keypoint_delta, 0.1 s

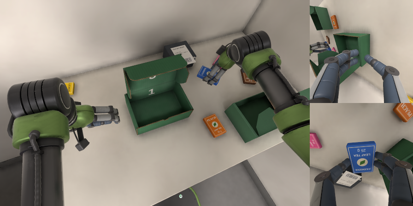R 263 522 422, -20 97 10, -47 0 -88, 53, tips 0 -33 145, 12 38 146, -12 36 147. L -105 485 197, 59 76 28, -76 64 -13, 14, tips 0 16 146, 12 -15 147, -12 -15 146. Base. Camera 636, 6 88 47, 100 -6 0

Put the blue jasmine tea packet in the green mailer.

R458497445509499488503499528t500509498i500496500m500487498 L500500500503497501496503499t500500500i500499500m500500500
